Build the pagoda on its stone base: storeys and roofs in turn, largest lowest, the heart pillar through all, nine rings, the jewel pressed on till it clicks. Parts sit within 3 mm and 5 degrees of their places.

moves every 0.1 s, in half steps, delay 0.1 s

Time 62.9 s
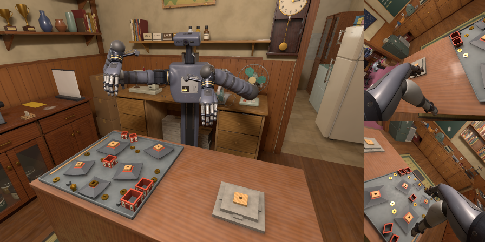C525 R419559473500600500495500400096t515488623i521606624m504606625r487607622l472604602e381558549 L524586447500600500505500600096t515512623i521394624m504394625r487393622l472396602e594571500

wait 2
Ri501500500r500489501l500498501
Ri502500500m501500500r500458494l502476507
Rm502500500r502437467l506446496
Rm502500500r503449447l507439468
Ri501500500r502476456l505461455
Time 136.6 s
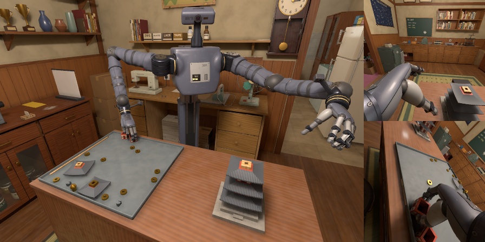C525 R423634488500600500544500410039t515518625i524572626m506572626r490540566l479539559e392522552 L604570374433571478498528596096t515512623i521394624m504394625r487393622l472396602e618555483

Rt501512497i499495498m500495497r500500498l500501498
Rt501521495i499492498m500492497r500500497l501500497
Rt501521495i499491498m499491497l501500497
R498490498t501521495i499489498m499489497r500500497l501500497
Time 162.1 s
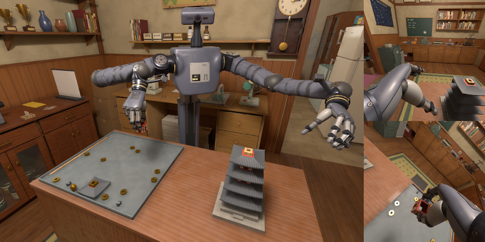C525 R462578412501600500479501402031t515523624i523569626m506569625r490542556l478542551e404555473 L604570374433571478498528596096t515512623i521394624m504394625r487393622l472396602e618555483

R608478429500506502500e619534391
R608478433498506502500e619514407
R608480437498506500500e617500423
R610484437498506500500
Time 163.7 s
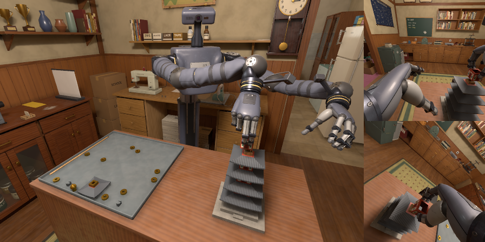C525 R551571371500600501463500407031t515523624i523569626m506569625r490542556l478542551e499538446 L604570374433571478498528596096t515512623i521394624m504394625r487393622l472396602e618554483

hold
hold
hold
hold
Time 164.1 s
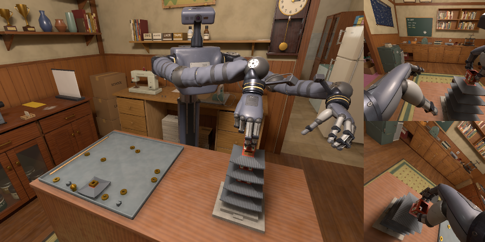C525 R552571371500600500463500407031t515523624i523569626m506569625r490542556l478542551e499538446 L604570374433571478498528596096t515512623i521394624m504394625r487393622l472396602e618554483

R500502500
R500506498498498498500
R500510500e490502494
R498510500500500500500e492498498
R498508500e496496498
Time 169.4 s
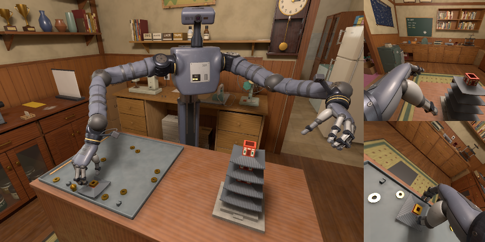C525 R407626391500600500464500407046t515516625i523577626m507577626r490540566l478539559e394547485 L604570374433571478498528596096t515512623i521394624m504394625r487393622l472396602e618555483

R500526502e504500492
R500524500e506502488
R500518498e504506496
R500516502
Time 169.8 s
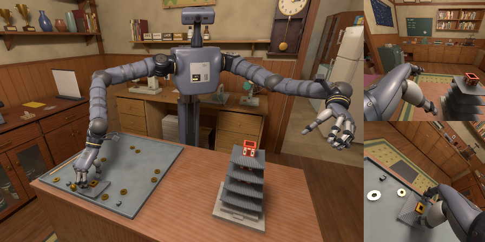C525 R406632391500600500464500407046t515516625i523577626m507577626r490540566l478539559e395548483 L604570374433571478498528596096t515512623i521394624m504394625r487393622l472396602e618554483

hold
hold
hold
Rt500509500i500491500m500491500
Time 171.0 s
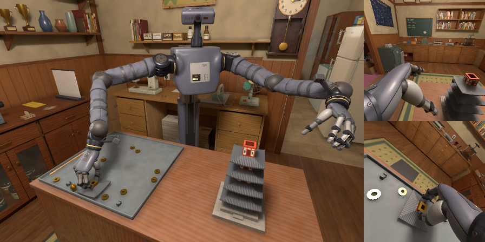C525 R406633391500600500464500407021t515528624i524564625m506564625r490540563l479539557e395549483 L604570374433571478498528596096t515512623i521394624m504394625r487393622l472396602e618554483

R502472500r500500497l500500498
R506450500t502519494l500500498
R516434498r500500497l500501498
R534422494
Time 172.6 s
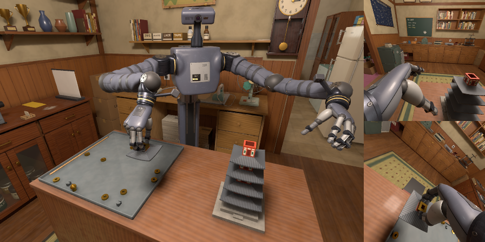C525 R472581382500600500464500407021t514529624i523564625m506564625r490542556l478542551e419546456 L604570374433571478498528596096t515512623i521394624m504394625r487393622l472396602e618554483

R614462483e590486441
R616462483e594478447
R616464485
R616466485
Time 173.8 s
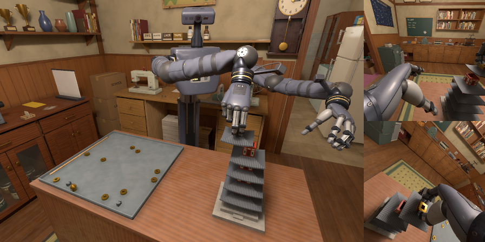C525 R546563372500600500463500407021t514529624i523564625m506564625r490542556l478542551e492531443 L604570374433571478498528596096t515512623i521394624m504394625r487393622l472396602e618555483

R536508494
R516510496
Re504496502
R500500500
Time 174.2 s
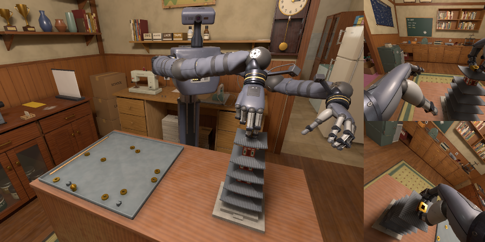C525 R552564371500600499463499407021t514529624i523564625m506564625r490542556l478542551e499530446 L604570374433571478498528596096t515512623i521394624m504394625r487393622l472396602e618555483

hold
hold
hold
hold
R500502500498500502500
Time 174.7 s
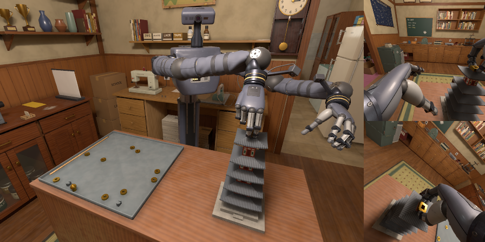C525 R552564371500600499463499407021t514529624i523564625m506564625r490542556l478542551e499530446 L604570374433571478498528596096t515512623i521394624m504394625r487393622l472396602e618555483

R500504502496500504500
R502506502e496496500
R500508500e494492500
R498508500
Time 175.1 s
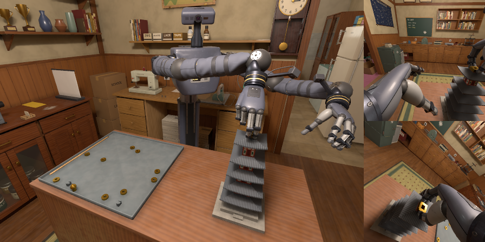C525 R552565371498600497464497407021t514529624i523564625m506564625r490542556l478542551e498529445 L604570374433571478498528596096t515512623i521394624m504394625r487393622l472396602e618554483

R498510500
R500510500
R500510500
hold
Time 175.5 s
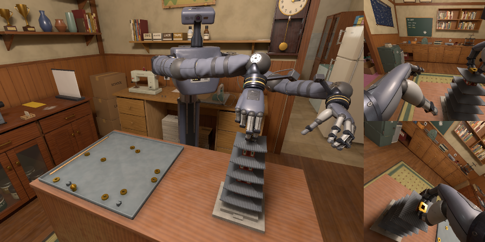C525 R552568371498600498463497407021t514529624i523564625m506564625r490542556l478542551e498530445 L604570374433571478498528596096t515512623i521394624m504394625r487393622l472396602e618554483

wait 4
R500500502t500509498i499495499m500496499
R500498502t500501500i500499500m500499500
R500496500t500498500i500501500m500501500
R500494500t500498500i500503500m500503500
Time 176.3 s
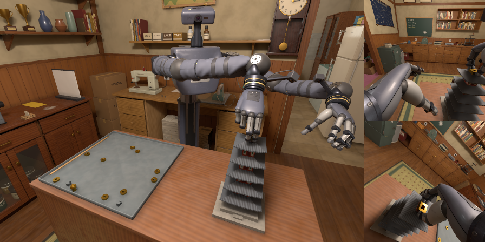C525 R552568371498600498463497407024t514527624i523565626m506565625r490542556l478542551e498530445 L604570374433571478498528596096t515512623i521394624m504394625r487393622l472396602e618554483

R500482500t500497500i500504500m500504500
R498470500t500495500i500506500m500506500r500499502l500499501
R490464504t501496500r501497503l500499503
R480464506r500498506l500499503e476476492
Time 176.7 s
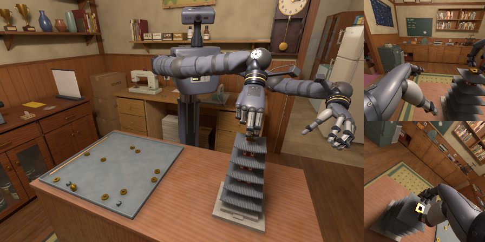C525 R551561371498600498463497407035t514522624i523571625m506572625r490540558l478541553e498528445 L604570374433571478498528596096t515512623i521394624m504394625r487393622l472396602e618554483

R474478504r500499504l501498506
R476494504r500500503
R486502502r500500502l500500503
Rr500500502l500500502
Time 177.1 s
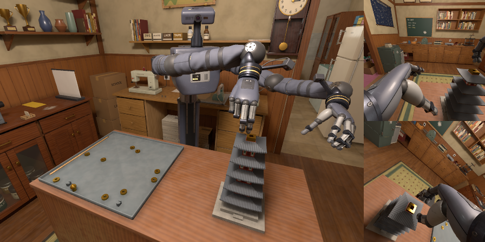C525 R546560372498600497463497407035t515522624i523572625m506572625r490540563l478539558e491526443 L604570374433571478498528596096t515512623i521394624m504394625r487393622l472396602e618554483

Rr500500502
Rr500500502
Ri500501500r500500502
Rt500496501i500505501m500496498
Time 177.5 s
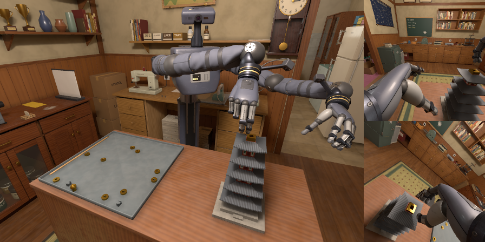C525 R546559372498600497463497407036t515521624i523572626m506572625r490540565l478539559e491526443 L604570374433571478498528596096t515512623i521394624m504394625r487393622l472396602e618554483

Rt500486502i498516502m499483487
Rt500475500i496526500m499474469
Rt500472498i493526497m500477460
Rt501479497i494518496m501489468
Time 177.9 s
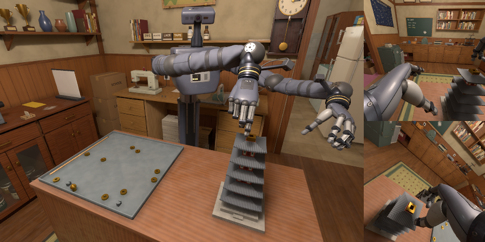C525 R547560372498600498463497407058t515499625i519597626m505546595r490540566l478539559e491526443 L604570374433571478498528596096t515512623i521394624m504394625r487393622l472396602e618554483

Rm501498481l501500501
Rt500496499i498503499m501500491
Rm500500495
hold
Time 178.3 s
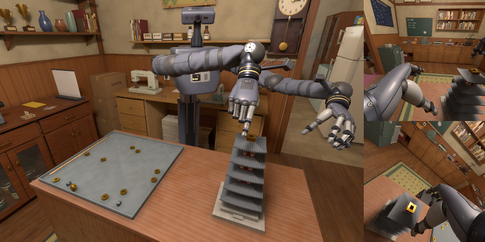C525 R547560372498600497463497407072t515487623i515606623m506544575r490540566l479539560e491526443 L604570374433571478498528596096t515512623i521394624m504394625r487393622l472396602e618554483

Rm500500499
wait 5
R480494502t500503501i500492502
R460492506t500512502i500483500
R438494518i500483497
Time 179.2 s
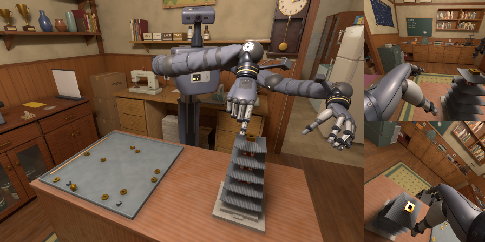C525 R543559372498600497463497407064t515491624i515597625m506544575r490540566l479539560e486526442 L605571374433571478498528596096t515512623i521394624m504394625r487393622l472396602e618554483

R424500531504500498500t500512500i500487491
R408508545t500509496
R398514557506500498500t500509491i500496492e370516501
R392516565506500498500t500510490i500499499e372512511
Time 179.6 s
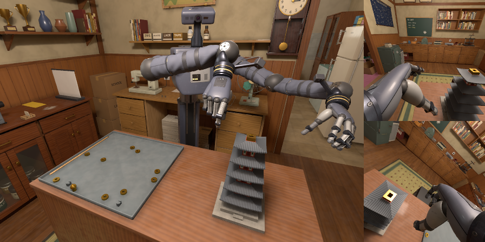C525 R523560381500600499463499407042t516507621i515583616m506544575r490540566l479539560e461529440 L604571374433571478498528596096t515512623i521394624m504394625r487393622l472396602e618554483

R390518569506500498500t500507500i500495499m500500499r500500499l500500499
R392520571506500498500t500499501i500499497m500500499r500501500l499500500
R394520571508500500500t500500495m500499500l499500500
R394524571508500500500t500503496i500499501m500500499l500500499
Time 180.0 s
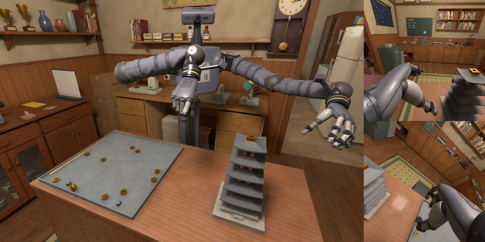C525 R499564397501600503463503407036t516511618i515580612m506543574r490541566l478539560e434534446 L604570374433571478498528596096t515512623i521394624m504394625r487393622l472396602e618554483

R394524571506500498500t500511495i501492500m500500497r500500497l501500497e390514563
R393526573506500498500t499500498i500500499m500501500r500499500l501500500e393508575
R395526573506500498500t500502499i501497497m501500500r500500499l501500500e399506587
R395528573508500498500t500505499i501494497m500500498r500500498l500501498e405504597
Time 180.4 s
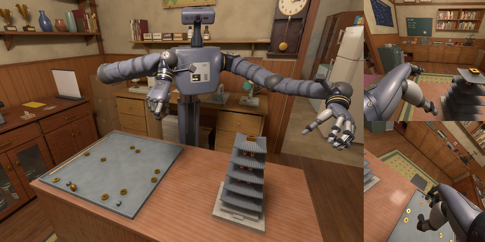C525 R475570413502600506463506407030t515516613i516578612m506544573r490540565l479539559e410536463 L604570374433571478498528596096t515512623i521394624m504394625r487393622l472396602e618554483

R397528573t500497498i499503500m500500501r500500501l500500501
R399530573506500498500i499506501
R399532573506500498500l500500502
R399532573506500498500m500500501l500500501
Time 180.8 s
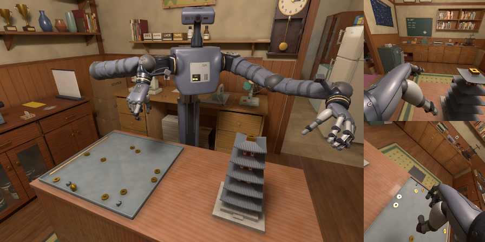C525 R452577429504599510463511408033t515513611i515580612m506544574r490540566l479539559e391536490 L604570374433571478498528596096t515512623i521394624m504394625r487393622l472396602e618554483

R401532575506500498500
R401534575
R401536575504502498500e495476654
R401538573506502498500e509482644
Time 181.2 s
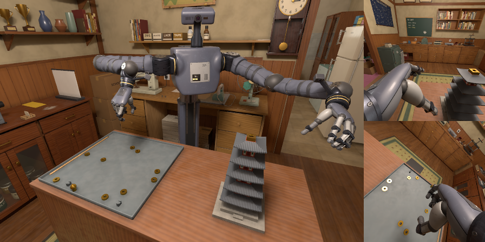C525 R430585446505599513463514408035t515513611i515581612m506544574r490540566l479539560e385530525 L604570374433571478498528596096t515512623i521394624m504394625r487393622l472396602e618554483

R401540573506500498500e521484638
R403542575506500498500e531482624
R405544575e539482604
R407548575504500500500e539486590
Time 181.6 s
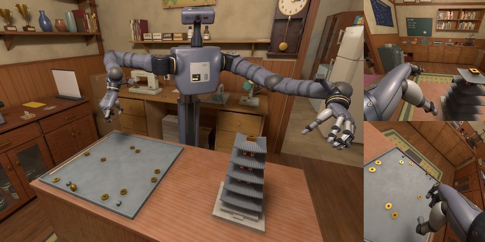C525 R406596464507598517464519409035t515513611i515581612m506544574r490540566l479539560e391526552 L604571374433571478498528596096t515512623i521394624m504394625r487393622l472396602e618555483

R409550575506500500500e536490572
R411554573504500498500e532494556
R415562573504500498500e526498542
R424568571504500498500e514480516
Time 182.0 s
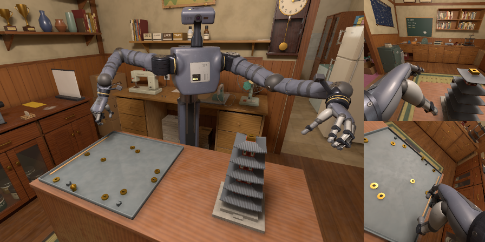C525 R387609481509597521464523410035t515513611i515581612m506544574r490540566l479539560e398525566 L604570374433571478498528596096t515512623i521394624m504394625r487393622l472396602e618554483

R432570568504500498500e500452484
R448570558504500500500e488446460
R468566544504500500500e480464448
R484556528e482490464
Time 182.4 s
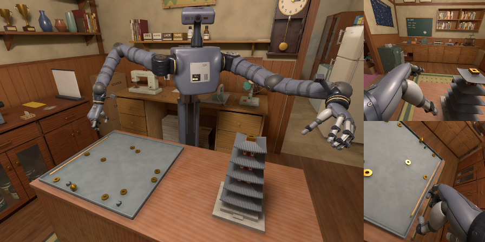C525 R378622492510597523464526410035t515513611i515581612m506544574r490540566l479539560e396516559 L604570374433571478498528596096t515512623i521394624m504394625r487393622l472396602e618554483

R496542516
R500522508
hold
hold
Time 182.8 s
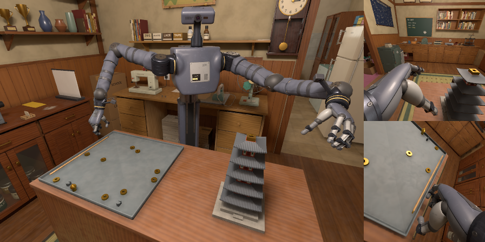C525 R377628494510597523464526410035t515513611i515581612m506544574r490540566l479539560e395517557 L604570374433571478498528596096t515512623i521394624m504394625r487393622l472396602e618554483

hold
R500510502
R502522504
R502528502
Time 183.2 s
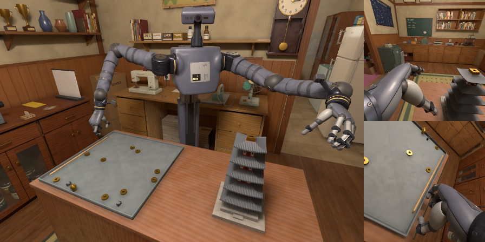C525 R377631494510597524464526410035t515513611i515581612m506544574r490540566l479539560e394518556 L604570374433571478498528596096t515512623i521394624m504394625r487393622l472396602e618554483

R502532500
R502532502
R502526502
R502518500
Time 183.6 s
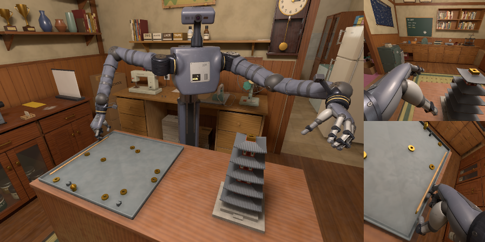C525 R377637495510597524464526410035t515513611i515581612m506544574r490540566l479539560e393523555 L604570374433571478498528596096t515512623i521394624m504394625r487393622l472396602e618554483

R500512500500502502500
R500508500
R504504502502500500500
R506504500i500502501
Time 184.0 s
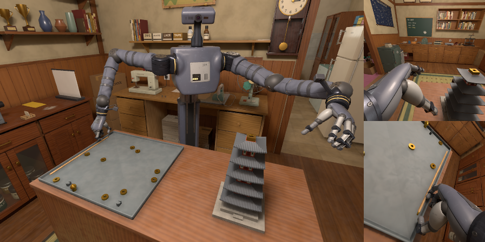C525 R378638494509597523463525410034t515513611i515580611m506544574r490540566l479539560e393525556 L604570374433571478498528596096t515512623i521394624m504394625r487393622l472396602e618554483

R508504498
R510502498i499503502
R510502498
R510504498i499503502
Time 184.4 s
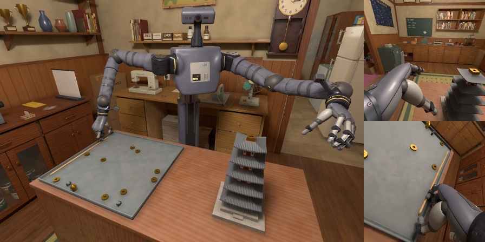C525 R380638493509597523463525410034t515513611i515580612m506544574r490540566l479539560e393527557 L604570374433571478498528596096t515512623i521394624m504394625r487393622l472396602e618554483

R510504498
R508506498i500504501
R508506498
R506506500
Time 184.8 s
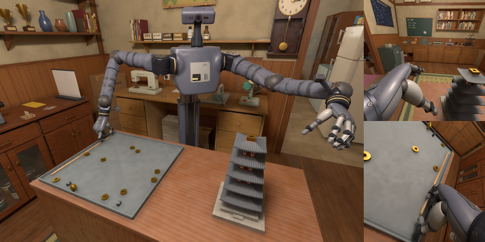C525 R382639493509597524464525410036t515513611i515583613m506544574r490540566l479539560e393528558 L604570374433571478498528596096t515512623i521394624m504394625r487393622l472396602e618554483

R504504498i500501500
Ri500498499
hold
hold
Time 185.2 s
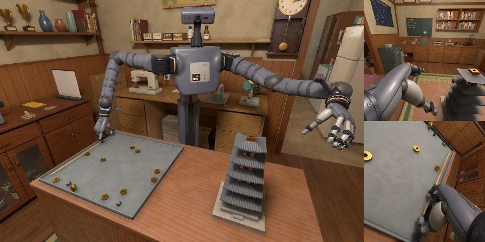C525 R382640492510597524463526411035t515513611i515582612m506544574r490540566l479539560e393529558 L604570374433571478498528596096t515512623i521394624m504394625r487393622l472396602e618554483

hold
hold
hold
hold
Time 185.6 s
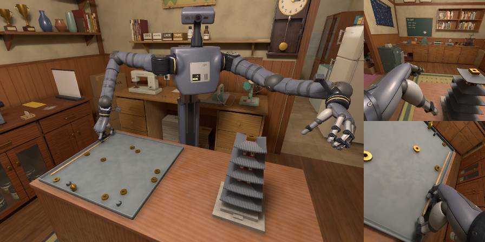C525 R382640492510597524464526411035t515513611i515582612m506544574r490540566l479539560e393529558 L604570374433571478498528596096t515512623i521394624m504394625r487393622l472396602e618554483

hold
R494492504
R486486506
R480492510
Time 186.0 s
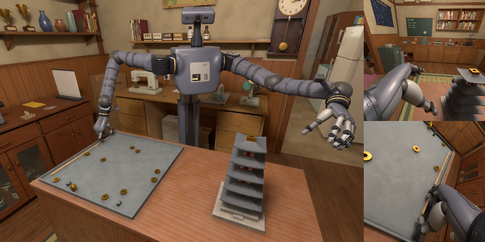C525 R380638493509597524464526411035t515513611i515582612m506544574r490540566l479539560e393527557 L604570374433571478498528596096t515512623i521394624m504394625r487393622l472396602e618554483

R478500512
R484508508
R494512504
R502508500
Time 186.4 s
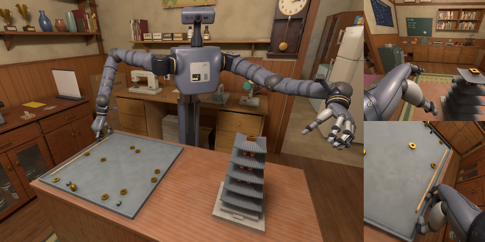C525 R378639495510597524464526411035t515513611i515582612m506544574r490540566l479539560e392525555 L604570374433571478498528596096t515512623i521394624m504394625r487393622l472396602e618554483

R508502496
R514500494
R518500494
R520500492
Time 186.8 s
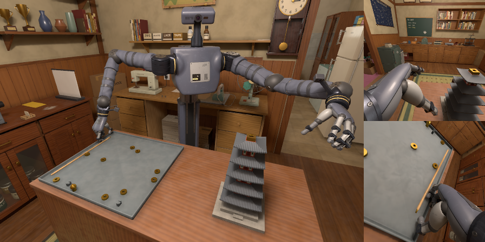C525 R380640494509597524464526411035t515513611i515582612m506544574r490540566l479539560e393527556 L604570374433571478498528596096t515512623i521394624m504394625r487393622l472396602e618554483

R522500492
R522498490
R518498492
R514500494
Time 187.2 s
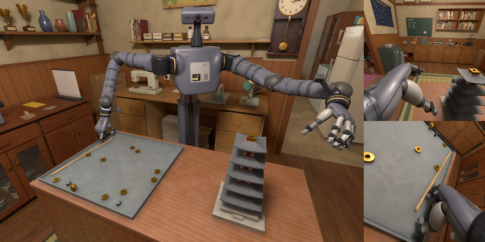C525 R385639492509597524463526411035t515513611i515582612m506544574r490540566l479539560e394530559 L604570374433571478498528596096t515512623i521394624m504394625r487393622l472396602e618554483

R510502496
R506500498
hold
hold
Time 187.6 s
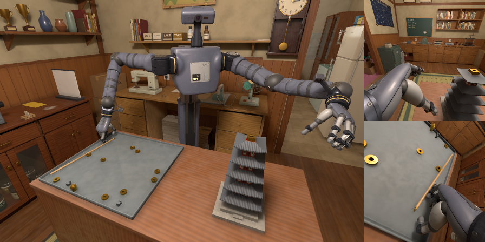C525 R386639491510597524463526411035t515513611i515582612m506544574r490540566l479539560e394531559 L604570374433571478498528596096t515512623i521394624m504394625r487393622l472396602e618554483

R500486500t501504496i501495496
R500476500498496500500t502512495i502488496
R500482500498488500500i502488497e494456480
R502492500496482498500t501510498i501490499e488452462
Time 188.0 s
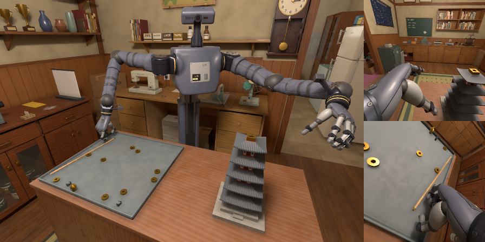C525 R386636491508597523467525409021t517522607i517571608m506544574r490540566l479539560e394526557 L604570374433571478498528596096t515512623i521394624m504394625r487393622l472396602e618554483

R502498498496474498500t501508500
R500498500494470498500i501495500
R498496500494472498500t500503500i500499500
R500498498496474500500t499496499i500495499l500500499e489444386
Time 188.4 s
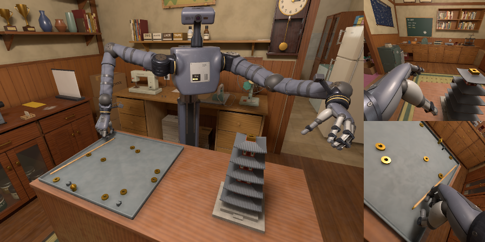C525 R386635491505598521490521403010t517530606i518565608m506544574r490540566l479539560e390512540 L604570374433571478498528596096t515512623i521394624m504394625r487393622l472396602e618554483

R502500500496476498500t500499500i500498500l501500500
R502498502494474498500t500500499i500497499
R502498502494468498500t501506498i501495498m500500497r500500498l500500498
R502498500492462496500t500501500i500499500m500500501r499500500l499500500
